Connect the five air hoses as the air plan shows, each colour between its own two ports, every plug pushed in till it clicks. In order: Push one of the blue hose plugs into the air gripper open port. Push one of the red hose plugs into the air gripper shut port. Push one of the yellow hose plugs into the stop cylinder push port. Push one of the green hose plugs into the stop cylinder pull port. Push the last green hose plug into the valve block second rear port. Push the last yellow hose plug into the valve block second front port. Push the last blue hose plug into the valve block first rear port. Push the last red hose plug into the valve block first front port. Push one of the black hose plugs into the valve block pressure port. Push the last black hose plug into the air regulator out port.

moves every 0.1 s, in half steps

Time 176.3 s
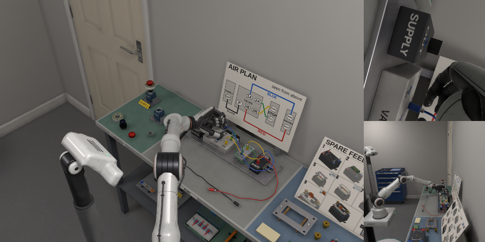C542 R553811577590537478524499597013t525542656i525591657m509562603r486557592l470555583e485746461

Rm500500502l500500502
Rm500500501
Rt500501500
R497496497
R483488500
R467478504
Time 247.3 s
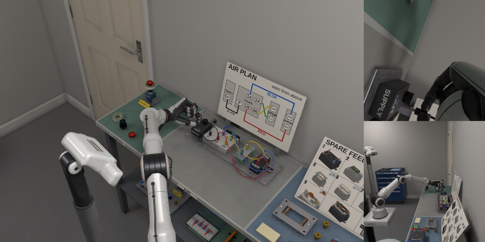C542 R521805591593537494506500600000t526552654i526578657m509564589r486562579l469559572e473749462

hold
Rr499500500
hold
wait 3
R500510500
R498522501
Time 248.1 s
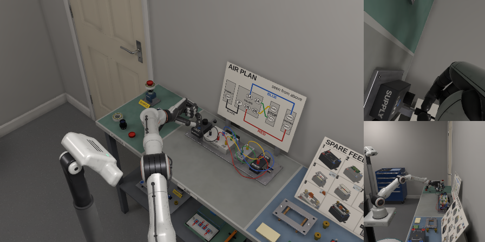C542 R521807591593537494506500600000t525552654i526578657m509564588r485562579l469559572e473750462

R500526500
R499516498
R501508497
R499506498
R501506497
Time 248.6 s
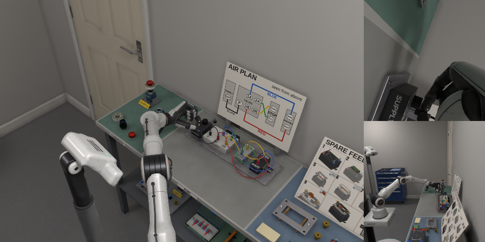C542 R521811592593537494507500600000t525552654i526578657m509564588r485562579l469559572e473752464

R500504496
R500504496
R499502498
R501504497
R502506495t501507497i501494497m500500501
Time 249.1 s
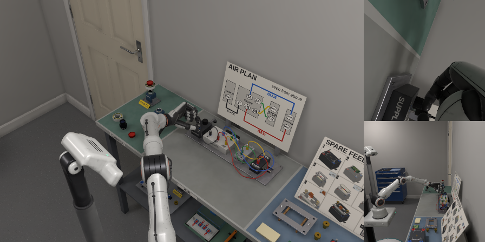C542 R521812592593537494506500600000t525552654i526578657m509564588r485562579l469559572e473752464

R502506495t502508496i501492496
R503510497t502509496i501491496
R501512497t503510495i502490495
Rt503511495i502489495
R503512497t503512495i502489494
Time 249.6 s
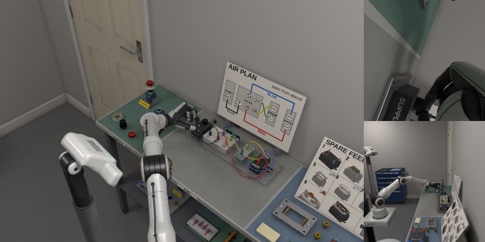C542 R521813592593537494506500600000t524552654i526578657m509564589r485562579l469559572e473753464

hold
Rt504512495
hold
R504508494
R504502494
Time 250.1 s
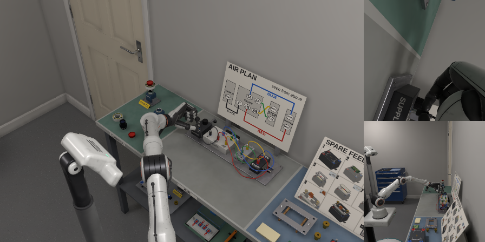C542 R521813592593537494506500600000t523552654i526578657m509564589r485562579l469559572e473753464

R503496497
R500496496
R496498495
R496500495
R499502496t502508496i501492496
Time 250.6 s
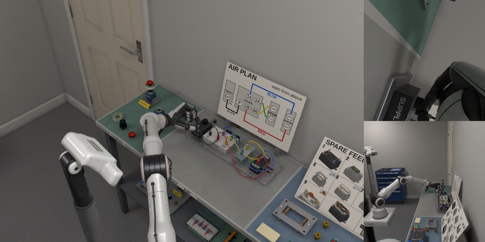C542 R521813591593537494506500600000t525552654i526578657m509564589r485562579l469559572e473752464

R501500497t502505498i501495498m500500499r500500499
R504500499t502506497
hold
R506500498t502507497i501494497
R506500500t502508496i501493496m500500501
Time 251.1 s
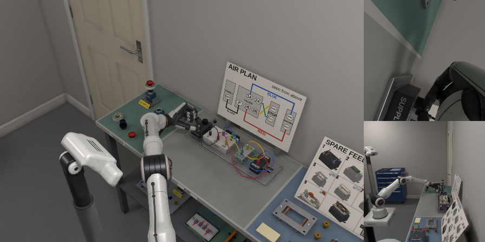C542 R521813592593537494506500600000t525552654i526578657m509564588r485561579l469559572e473753464

Rt502509496i501492496
R504498500t503511495i502491495
Rt503512495i502490495
R503500497t503512494i502489494
R500500496
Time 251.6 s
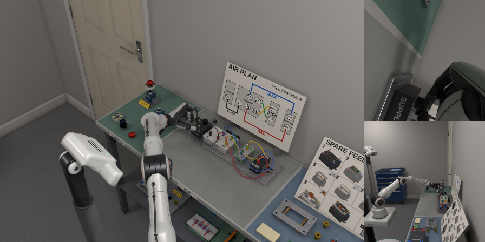C542 R522813592593537494506500600000t525552654i526578657m509564589r485561579l469559572e473753464

hold
R499500498
hold
hold
hold
R499500496
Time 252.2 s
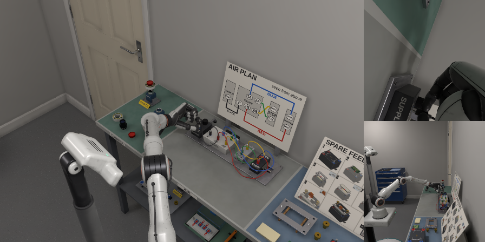C542 R522813592593537494506500600000t525552654i526578657m509564589r485561579l469559572e473753464

hold
R499500496
R499502498
R499506498
hold
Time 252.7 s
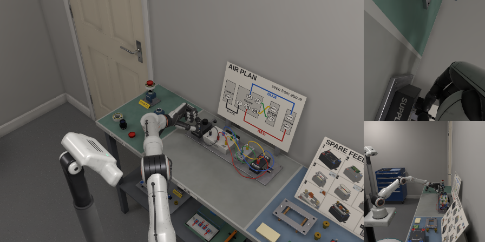C542 R521814592593537494506500600000t525552654i526578657m509564589r485561579l469559572e473753464

R499504496
hold
hold
hold
R501500497t502506497i501494497
R501498497t501500500i500499500
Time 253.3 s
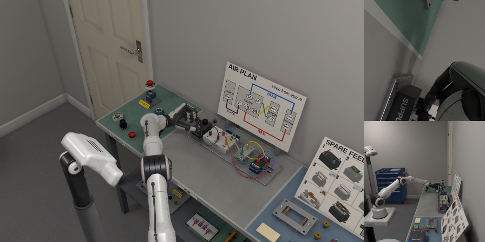C542 R521814592593537494506500600000t525552654i526578657m509564589r485561579l469559572e473753464

Rt500499500i500501500
Rt500498500i500502500
Rt500498500i500502500
R501494497t500497500i500503500
R507484495t500496500i499507500m500499506r500498505l501498504
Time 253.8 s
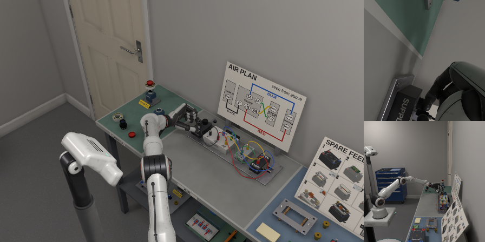C542 R521814592593537494506500600002t525549654i526581657m509564589r485561579l469559572e473753464

R510474494t500498500i499506500m500499508
R509480494i499503500m500500508r500497509l501498508
Rt500501500m499500508r500499506l501499506
Rm499500503r500500505
Rt500504500i501497500m500499506r500499506l501499504
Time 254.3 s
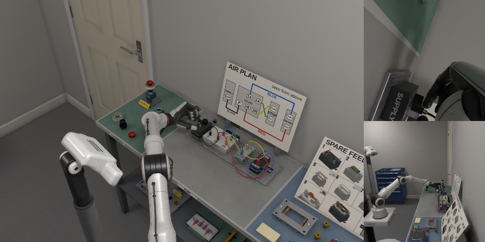C542 R523811591593537494506500600006t525547654i525586657m509562601r486558589l469556581e474751463

Rt500505500i501494500
Rm500500504r500499503
Rt500503500i500494499l500500501
Rt500503500i501494499
Rt500500499i500497498
